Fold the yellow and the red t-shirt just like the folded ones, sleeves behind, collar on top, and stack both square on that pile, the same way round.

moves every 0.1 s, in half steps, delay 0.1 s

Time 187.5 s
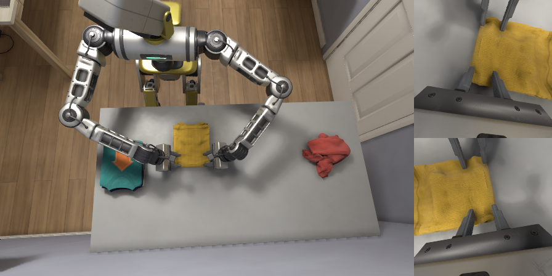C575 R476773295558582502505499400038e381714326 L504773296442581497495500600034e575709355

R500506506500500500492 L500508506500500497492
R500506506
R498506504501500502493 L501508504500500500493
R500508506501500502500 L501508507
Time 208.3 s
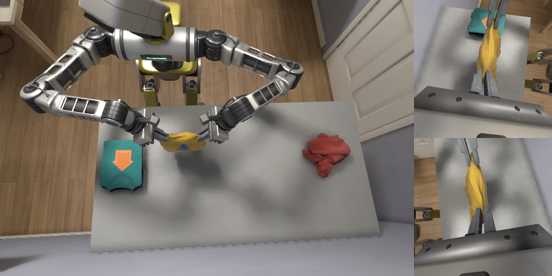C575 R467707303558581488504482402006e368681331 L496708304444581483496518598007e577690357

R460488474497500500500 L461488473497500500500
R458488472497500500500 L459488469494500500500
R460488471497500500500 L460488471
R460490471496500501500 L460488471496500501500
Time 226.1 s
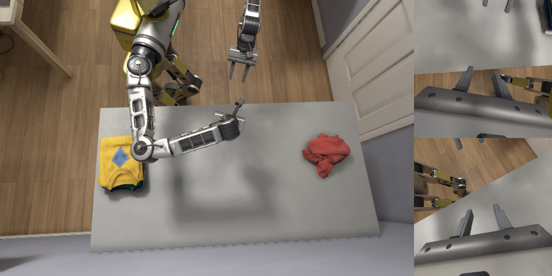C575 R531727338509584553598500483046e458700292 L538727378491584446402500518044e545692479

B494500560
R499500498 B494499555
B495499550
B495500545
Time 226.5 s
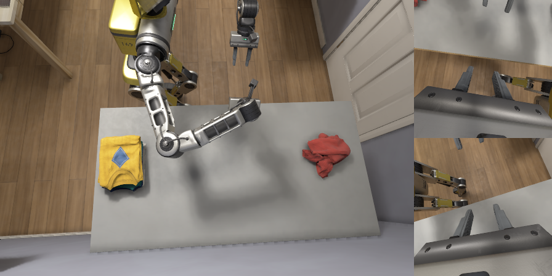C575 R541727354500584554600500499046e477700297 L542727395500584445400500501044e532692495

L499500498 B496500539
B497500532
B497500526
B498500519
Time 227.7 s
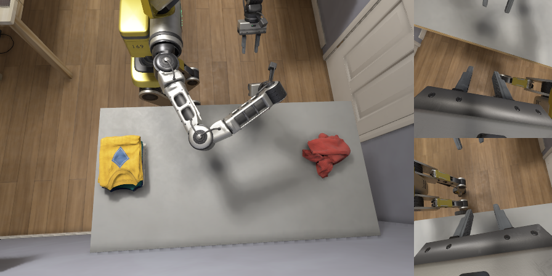C575 R563727367494584554599500512046e506700302 L558726408507584446401501489044e536692506

B562500500
B566500501
B567500501
B565500500
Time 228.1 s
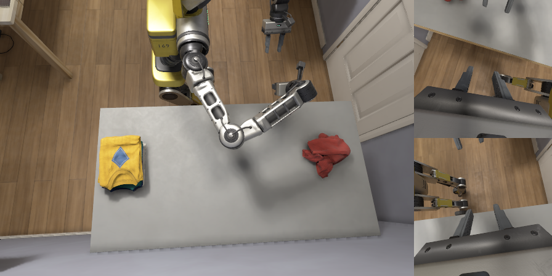C575 R590727369493584554599500512046e534700304 L586727409507584446401500489044e563692508

B561500500
B556500500
B548500500
B538500500
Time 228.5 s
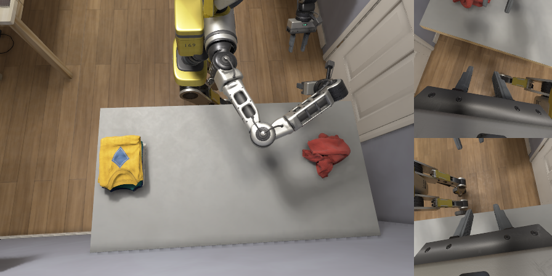C575 R615727370493584554599500512046e558700305 L610727410506584446401500489044e588692509

B527500500
R497498500500502500500 B515500500
B505500499
B500500495
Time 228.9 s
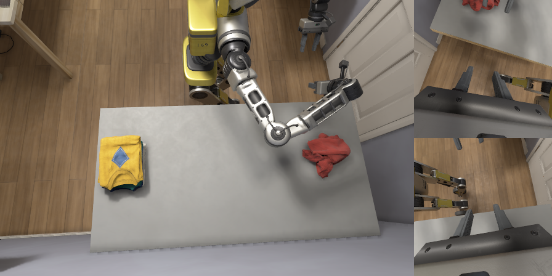C575 R623727370494584554599501511046e566700306 L618727411506584446401500489044e596692509

B500500488
B502500480
B504500473
R499500498 L500500500500502500500 B505500467
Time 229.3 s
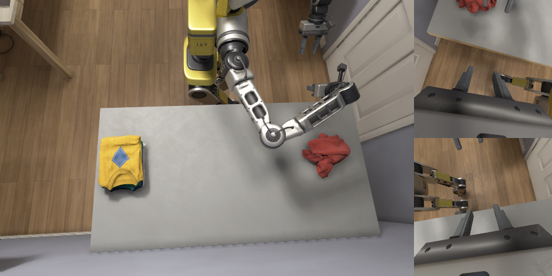C575 R620727364497584554600500506046e559700303 L617727405504584445400500494044e600692505

B505500460
R499500498 B505500454
L500500497 B506500448
B507500443
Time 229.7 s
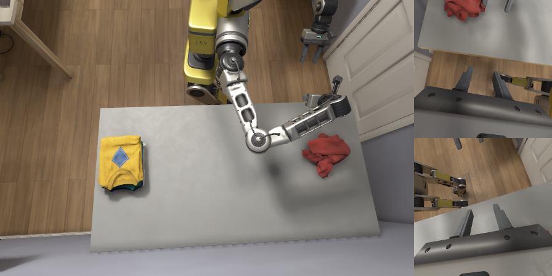C575 R612727351504584554600500492046e544700298 L616726392496584445400500508044e612692493

B508500437
B508499432
R499500498 B508499428
B508499425
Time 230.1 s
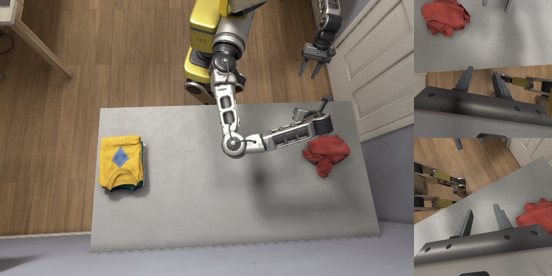C575 R599727333515584552596500473046e522700295 L610727373485584447404500528044e627692472

B509499422
B509499419
L499500498 B510500416
B510500415
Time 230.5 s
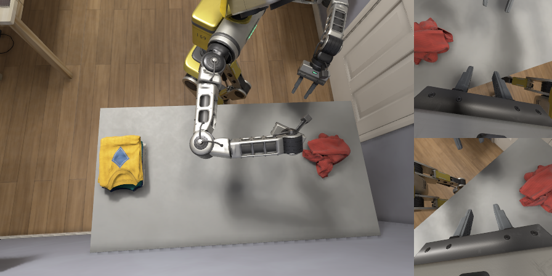C575 R578727316527584547587500451046e494700297 L598727351473584453413500550044e638692444

B510499414
B510499414
B510499414
B510499415
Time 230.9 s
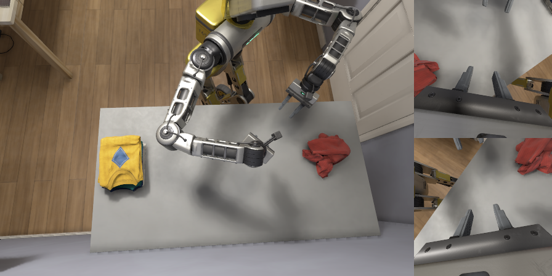C575 R552727304538584539572500430046e466700307 L581727333462584461429500570044e643692412

B509499416
B509499418
B509500421
B509500424
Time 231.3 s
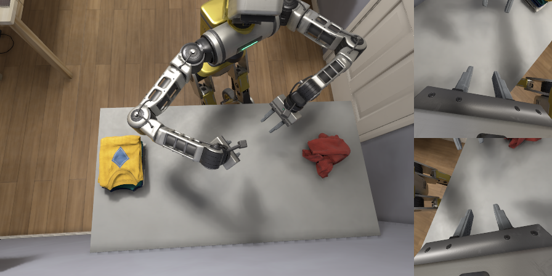C575 R525727298546584529552500415046e443700322 L560727319454584471448500585044e640692382

B508500427
B508499431
B507499436
B507499442
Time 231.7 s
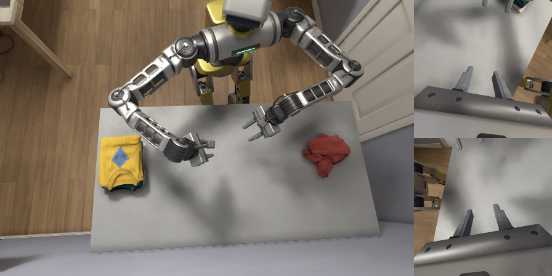C575 R502727299551584519534500406046e426700339 L540727313449584481467500594044e631692357

B506500447
L503498500 B506500453
R502500499 B505500458
B504500465
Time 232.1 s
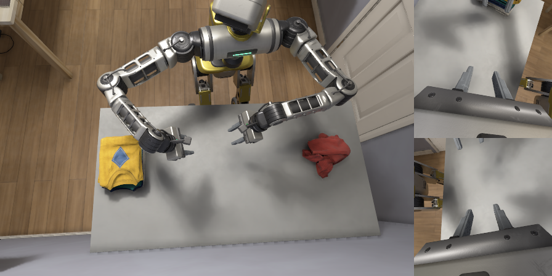C575 R486727302553584511520500402046e417700353 L526726310446584489480500598044e622692341

B503500472
B502500479
R503500500 B502500485
L503500500 B501500492
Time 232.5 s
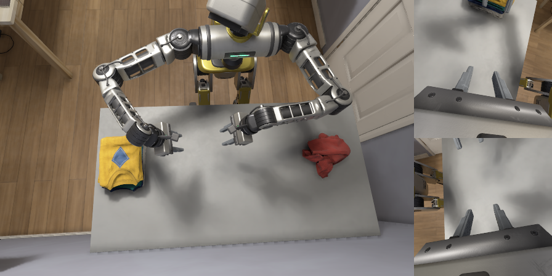C575 R479727305554584507513500401046e413700360 L519726310446584493487500599044e618692334

hold
hold
L498500501
hold
hold
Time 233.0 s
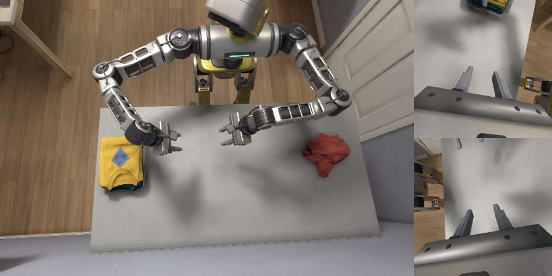C575 R479727305554584507513500401046e413700360 L519726310446584493488500599044e617692334

L503500500
L513500500500500497500
L528502500
L550504500500502494500
L568506497502504490500
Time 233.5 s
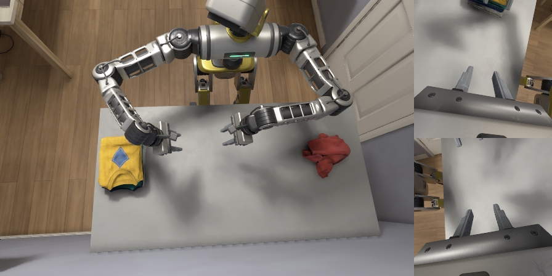C575 R479727305554584507513500401046e413700360 L523727310447585493488501599044e622692336

L581508497503504487500
L590512498501504486500
L592516498501504486500
L592520498501504486500
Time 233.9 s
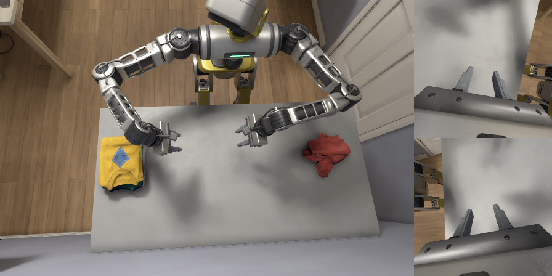C575 R479727305554584507513500401046e413700360 L541729309455589495491501600044e632692342

L592522498501504486500
L590522498501504486500
L590522498503504485500
L587524498503504485500e533496533
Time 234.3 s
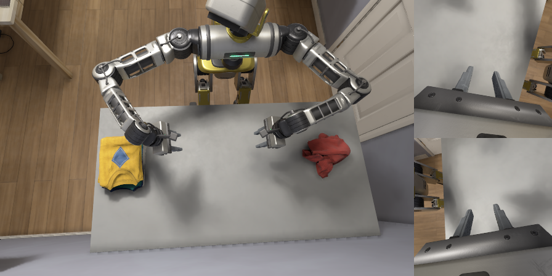C575 R479727305554584507513500401046e413700360 L560733309464593497494501600044e641694349

L587526498501502486500
L586528496500502484500
L586534496500500482500
L586538496500500482500
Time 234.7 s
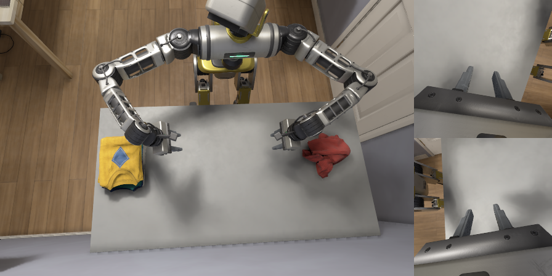C575 R479727305554584507513500401046e413700360 L579739308474597499496500600044e648695357

L584540497501500483500
L583544496501500483500
L581550497500500482500
L581552497500500482500
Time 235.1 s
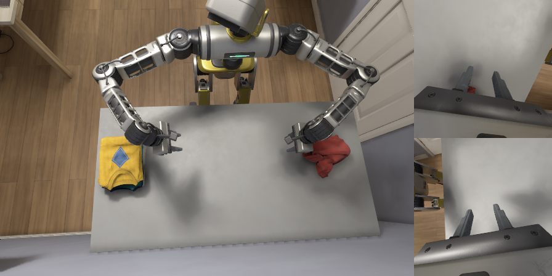C575 R479727305554584507513500401046e413700360 L597748307487599499496500600044e652697363

L573548496501500483500
L560542497501500486500
L546532498499500490500
L531524500499500493500
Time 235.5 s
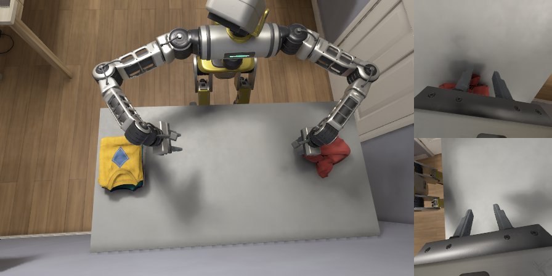C575 R479727305554584507513500401046e413700360 L611758307498600500496500600044e654700366

L516512500e501494502
L504504499
hold
hold
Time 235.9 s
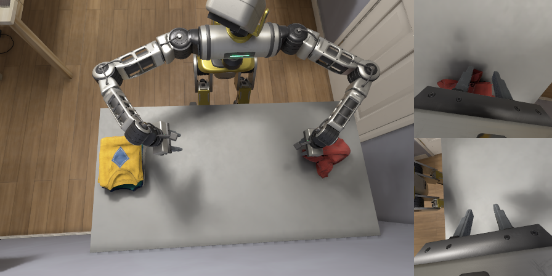C575 R479727305554584507513500401046e413700360 L614760307500600500496500600044e655699366

L507502499
L513506497
L520512496
L526518497
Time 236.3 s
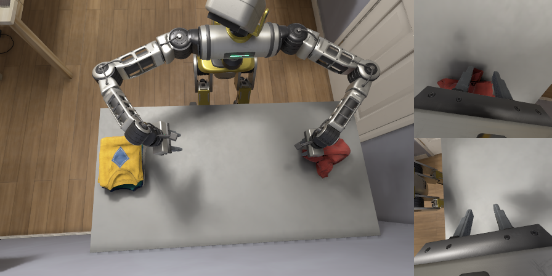C575 R479727305554584507513500401046e413700360 L616761306500600500496500600044e655699367

L530522496
L529526494
L523532496
L517534499
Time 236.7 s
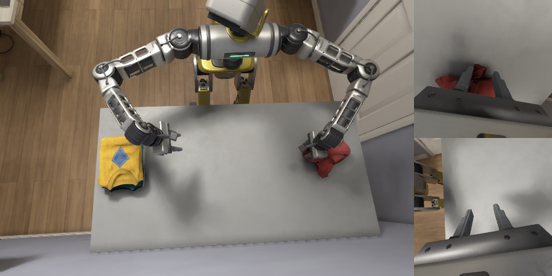C575 R479727305554584507513500401046e413700360 L622766305500600500496500600044e656701369

L513534500
L510532499
L506526500
L501518502502500499500
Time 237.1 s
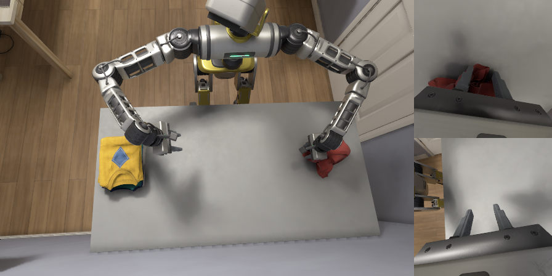C575 R479727305554584507513500401046e413700360 L625773305500600500496500600044e656703369

L500508500
hold
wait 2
L500502500
L500504500
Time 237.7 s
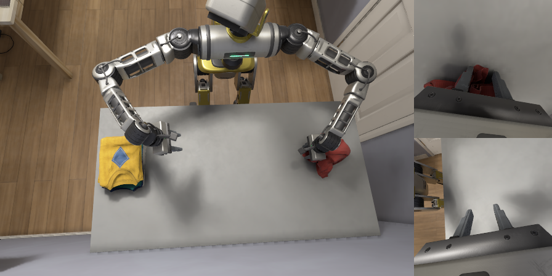C575 R479727305554584507513500401046e413700360 L625775305500600500496500600044e655704368

L500506500
L500506500
hold
L500504500
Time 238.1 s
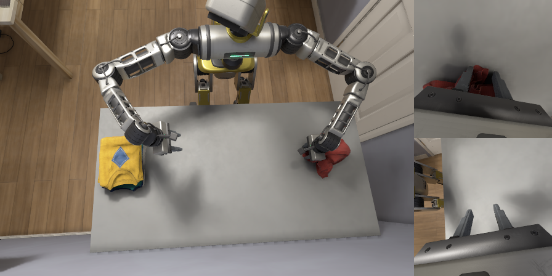C575 R479727305554584507513500401046e413700360 L625776305500600500495500600044e655704368

L500506500
hold
L500504500501500502492
hold
L498506501
L500506503
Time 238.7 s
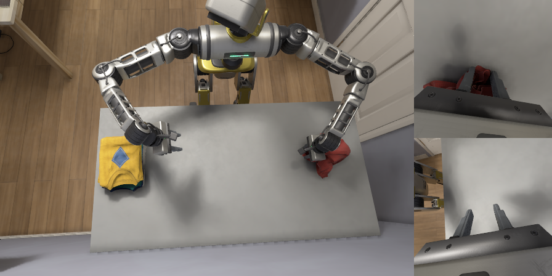C575 R479727305554584507513500401046e413700360 L625776305500600500495500600036e655704368

L500506503500500500493
hold
hold
hold
L500506503503500500492
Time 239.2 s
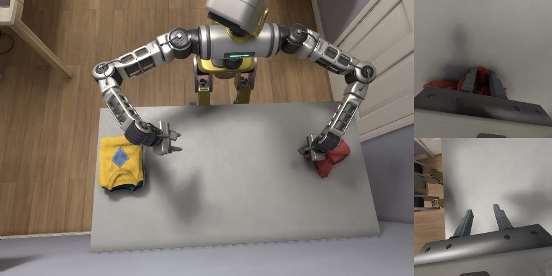C575 R479727305554584507513500401046e413700360 L625776305500600499495501600029e655704368

hold
hold
L500508503
L500508503501500502492
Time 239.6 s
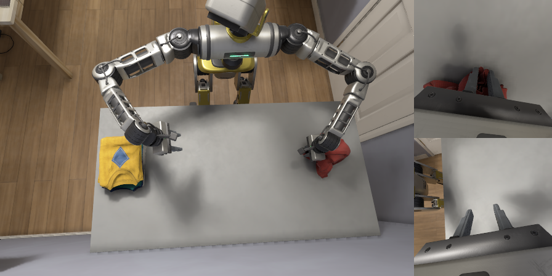C575 R479727305554584507513500401046e413700360 L625776305500600500495500600021e655704368

hold
hold
hold
L500508503502500499495
hold
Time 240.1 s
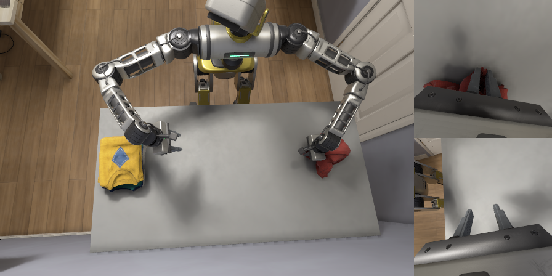C575 R479727305554584507513500401046e413700360 L625776305500600499495501600008e655704368

hold
hold
L500506503501500502495
hold
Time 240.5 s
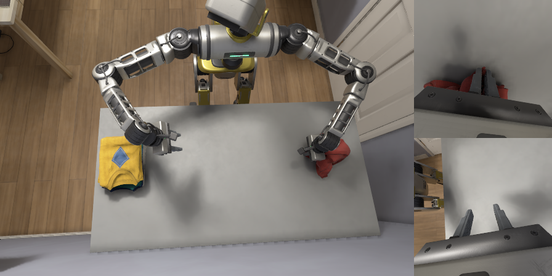C575 R479727305554584507513500401046e413700360 L625776305500600499495501600004e655704368

hold
hold
L501508502
hold
L500506503
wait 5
R503498500 L501494502
R503496500500502497500 L500482503
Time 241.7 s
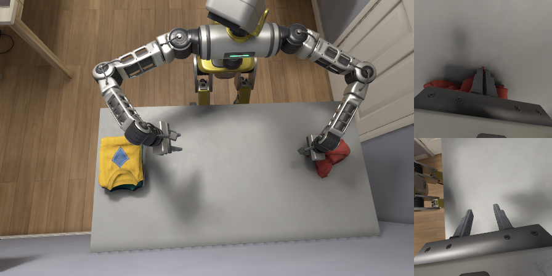C575 R479727305554584507513500401046e413700360 L625775305500600500495500600004e656704369

R504494502500504494500 L500462503503500503500
R504492502499504493503 L498444501
R507490502501506492500 L496430501500500503500
R507490502501506492500 L494424502501500504500
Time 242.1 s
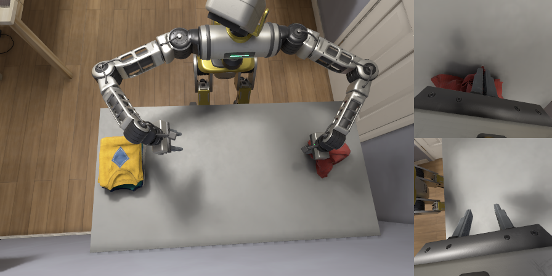C575 R480725305558581506510500400049e412700362 L624765306498600500495500600004e656701370

R507488502501506492500 L494422502501500504500
R508488504501506489500 L494422502501500504500
R509488505501504489500 L493422504501500507500
R508486504501504489503 L490422503501500510500
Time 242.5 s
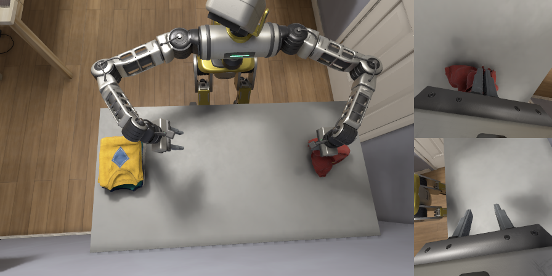C575 R482722306564577504506500400049e411700364 L623748306494600501495499600004e657697371

R510484502501502489500 L485422504499500514500
R510486502501500489504 L481422505500500516500
R509486505501500489500 L478424505501500517500e500478503
R508484504499500490500 L473424505500500518500e498474501
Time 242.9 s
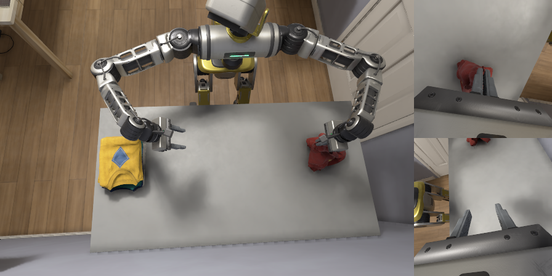C575 R484719307570571504505501400054e411700365 L619731307483599500496499600004e657693371

R509484505498500488500 L471424506499500517500e496480495
R509484505500500487503 L471424506499500517500e495482494
R509486505501500489500 L470424507500500516500
R510484502501500489500 L468424509500500516500
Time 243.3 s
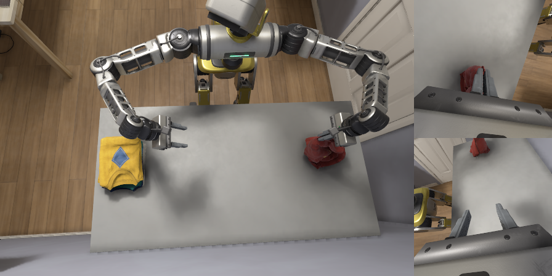C575 R486716308576565503505500400057e410700366 L613715309471596500496499600004e656688370

R508484504501500489500 L467424507499500517500
R509484505501500489503 L467424507500500518500
R509484505501500489500 L465424506500500518500
R508486504501500489500 L465426506500500518500
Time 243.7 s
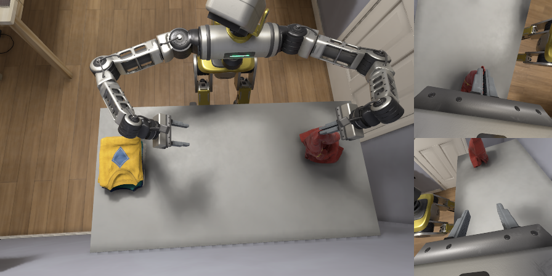C575 R488712308581559504505500400060e410701367 L606698310459591499496499600004e654684368

R508488504500500487500 L465426506500500518500
R509488505500500487503 L465426506500500518500
R509486505501500489500 L463428505498500520500
R508486504501500489500 L460428505498500520500e485472489
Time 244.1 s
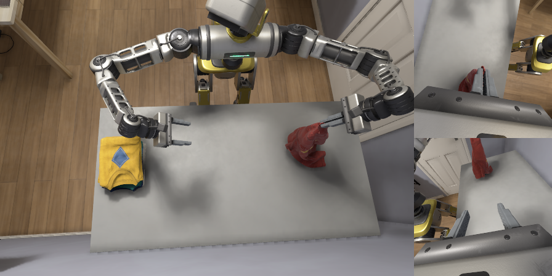C575 R489709309586551504505500400063e409701368 L598683311447585499496499600004e651680364

R508486504500500487500 L459426504498500520500
R508486504501500486503 L457426505500500518500
R508488504503500487500 L458428506500500518500
R508488504501500489500 L458428506498500520500
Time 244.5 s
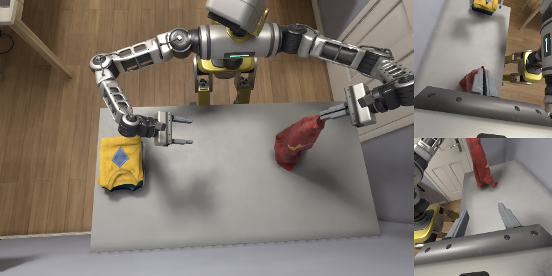C575 R491707310590543504505500400066e409701370 L589667312436577498496499600004e647674361

R508488504500500487500 L459426504498500520500
R508486504500500487503 L459426504500500521500
R508486504501500489500 L460426505500500521500
R508486504501500489500 L461426507498500520500
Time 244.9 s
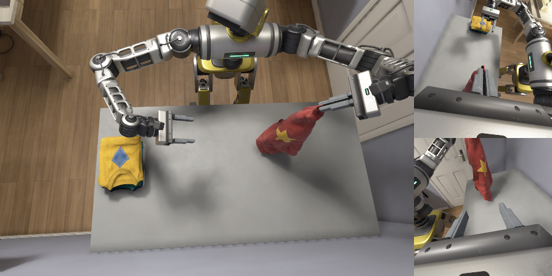C575 R493704311594535504505500400069e409701371 L581651313425566498496499600004e642669358

R508486504500500487500 L461424507498500520500
R507486505500500487500 L463426505498500520500e475468495
R507486505500500487500 L464424507500500521500
R509484505501500486500 L465424506500500521500
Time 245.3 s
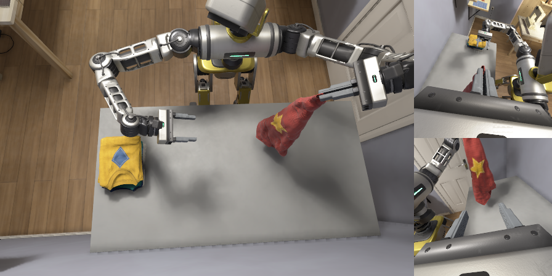C575 R495701312596526504505500400069e408702372 L573635315416555497497499600004e636662357

R508486504501500489500 L467432504498500520500
R507488502501500492500 L473440505499500517500
R505492503501500492500 L480454504500500513500
R505494503 L487468503501500510500
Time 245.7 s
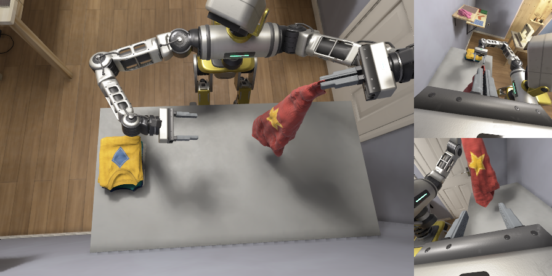C575 R496698312598519505505500400069e408702372 L567622316410544497497499600004e631658355

R501496502500500497500 L493484501
hold
R500500500
hold
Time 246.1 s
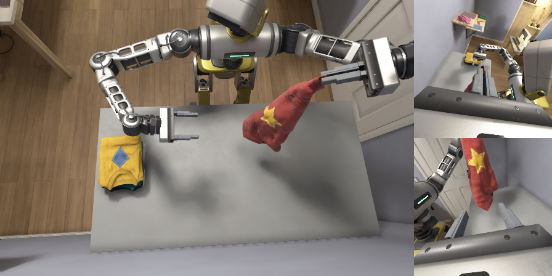C575 R496698313598517505505500400069e408702372 L566620316409542497497499600004e630657355

hold
hold
hold
hold
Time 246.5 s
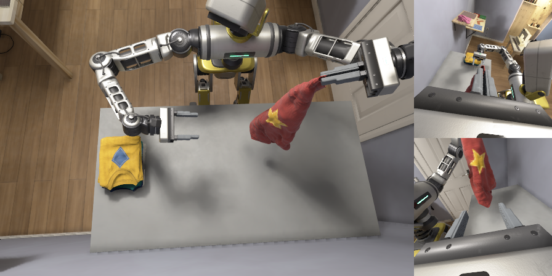C575 R496698313598517505505500400069e408702372 L566620316409542497497499600004e630657355

hold
hold
hold
hold
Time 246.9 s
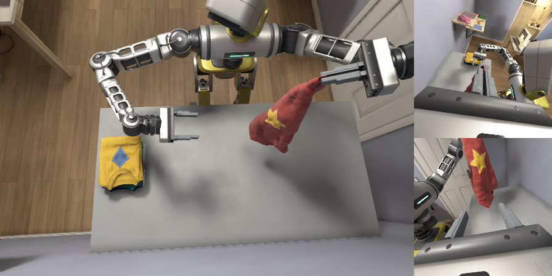C575 R496698313598517505505500400069e408702372 L566620316409542497497499600004e630657355

hold
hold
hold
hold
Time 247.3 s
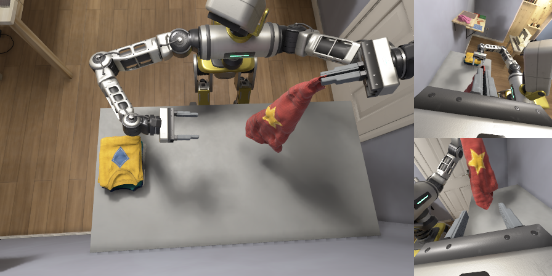C575 R496698313598517505505500400069e408702372 L566620316409542497497499600004e630657355

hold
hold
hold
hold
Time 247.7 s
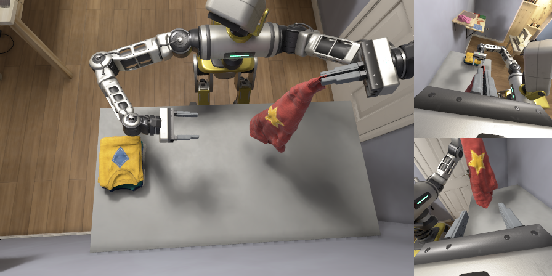C575 R496698313598517505505500400069e408702372 L566620316409542497497499600004e630657355

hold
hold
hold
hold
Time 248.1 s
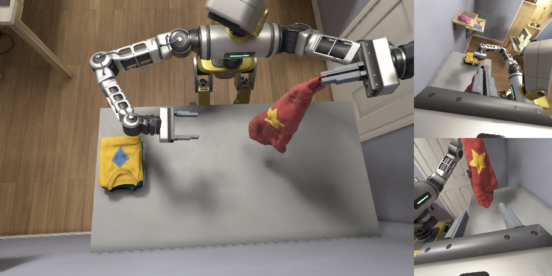C575 R496698313598517505505500400069e408702372 L566620316409542497497499600004e630657355

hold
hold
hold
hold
